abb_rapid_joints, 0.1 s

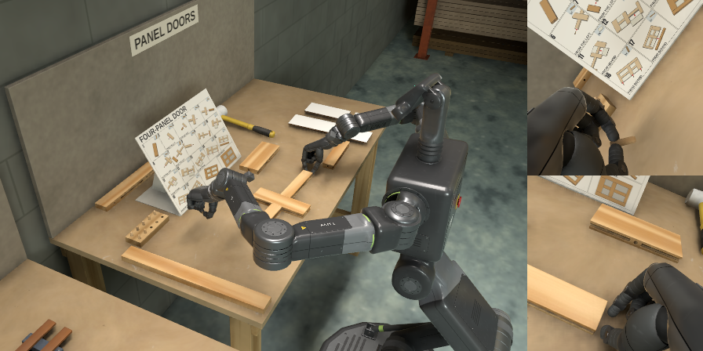R joints 63 75 -70 124 56 -52 65, 447 -256 19, 1 31 -95, 100 -5 0, 3, tips 15 34 125, 16 60 126, 6 43 74, -10 40 66, -22 39 59. L joints 98 46 -97 91 61 -53 37, 621 221 78, 15 11 -98, -95 30 -11, 0, tips 17 -36 106, 19 -53 108, 6 -44 65, -10 -42 58, -22 -41 53. Torso joints 268. Base. Camera -106 1271 1100, 36 -74 -57, -89 -45 1
T_ROB_R: MoveAbsJ [63.4,74.9,-69.5,123.7,56.1,-52.3,65.4], vmax, fine, tool0;
T_ROB_R: g_MoveTo 3.3;
T_ROB_R: Set_thumb [14.6,33.5,124.6];
T_ROB_R: Set_index [15.6,60.3,125.6];
T_ROB_R: Set_middle [6.5,43.5,73.8];
T_ROB_R: Set_ring [-9.7,39.8,65.6];
T_ROB_R: Set_little [-21.7,39.3,59.2];
T_ROB_L: MoveAbsJ [97.7,46.2,-97.0,91.5,60.9,-52.6,36.9], vmax, fine, tool0;
T_ROB_L: g_MoveTo 0.0;
T_ROB_L: Set_thumb [16.9,-35.8,106.4];
T_ROB_L: Set_index [19.4,-53.4,107.8];
T_ROB_L: Set_middle [6.4,-44.4,64.8];
T_ROB_L: Set_ring [-10.1,-42.1,57.9];
T_ROB_L: Set_little [-21.9,-40.7,52.7];
Set_torso [267.8];
Set_base [0.0,0.0,0.0];

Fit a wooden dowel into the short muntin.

T_ROB_R: MoveAbsJ [63.4,74.9,-69.5,123.6,56.1,-52.3,65.4], vmax, fine, tool0;
T_ROB_R: Set_thumb [14.5,33.3,124.5];
T_ROB_R: Set_index [15.4,60.7,125.7];
T_ROB_R: Set_middle [6.5,43.5,74.0];
T_ROB_R: Set_ring [-9.7,39.8,65.9];
T_ROB_R: Set_little [-21.6,39.3,59.1];
T_ROB_L: MoveAbsJ [97.3,50.1,-95.8,97.0,65.4,-51.8,43.0], vmax, fine, tool0;
T_ROB_L: g_MoveTo 0.5;
T_ROB_L: Set_thumb [17.5,-39.4,105.0];
T_ROB_L: Set_index [19.9,-49.9,105.7];
T_ROB_L: Set_middle [6.4,-44.4,64.4];
T_ROB_L: Set_ring [-10.2,-41.4,58.5];
T_ROB_L: Set_little [-21.6,-40.7,52.6];
